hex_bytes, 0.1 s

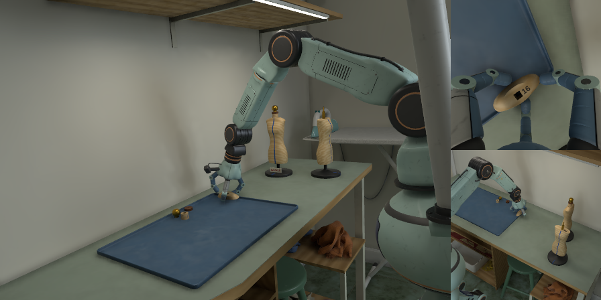R -41 408 1239, -28 93 22, 12 -20 97, 51, tips 0 -34 133, 29 17 134, -29 17 135. Base. Camera 419, -2 19 98, 100 9 0

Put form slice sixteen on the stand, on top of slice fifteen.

800800800800800800AED8007CD80C83382680D7DA81A80D800800800
